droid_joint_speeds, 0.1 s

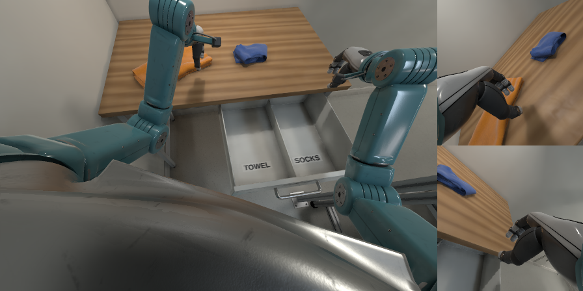R joints 43 12 -10 104 11 -80 8, 637 -220 937, 29 1 -96, 95 8 29, 36, tips 15 21 124, 21 72 125, 4 73 125. L joints 44 6 -12 112 -5 -105 22, 576 221 943, 9 2 -100, -97 -24 -10, 40, tips 15 -20 124, 21 -74 125, 4 -75 125. Torso joints 254. Base. Camera 146 18 1284, 39 12 -91, 30 -96 0

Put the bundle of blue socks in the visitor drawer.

[0.00, 0.00, 0.00, 0.00, 0.00, 0.00, 0.00, 0.63, 0.000, 0.000, 0.000, 0.000, 0.000, 0.000, 0.000, 0.000, 0.000, 0.00, 0.00, 0.00, 0.00, 0.00, 0.00, 0.00, 0.59, 0.000, 0.000, 0.000, 0.000, 0.000, 0.000, 0.000, 0.000, 0.000, 0.000, -0.001, -0.001, 0.01]
